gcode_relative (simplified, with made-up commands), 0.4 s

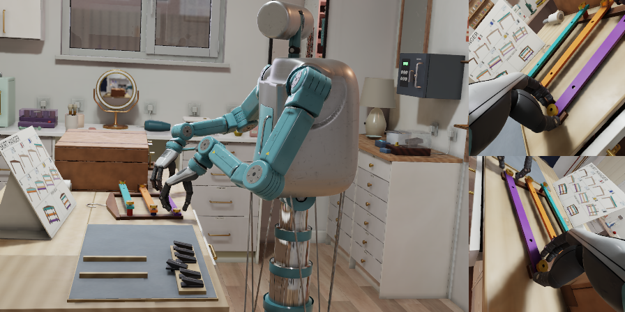R 420 -298 38, 0 -1 -100, 74 67 -1, 34, tips 15 22 125, 24 71 126, 6 71 125. L 395 19 39, 0 -1 -100, -99 16 0, 34, tips 15 -23 124, 24 -71 126, 6 -72 125. Base. Camera 559 2048 530, -16 -97 -15, -99 16 5

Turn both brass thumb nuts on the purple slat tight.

T1 G91 G1 X0.8 Y-0.1 Z-0.6 A-0.1 B0.1 C37.2 S34.4
T2 G91 G1 X0.1 Y-0.4 Z-0.4 A-0.1 B-0.1 C36.7 S34.0
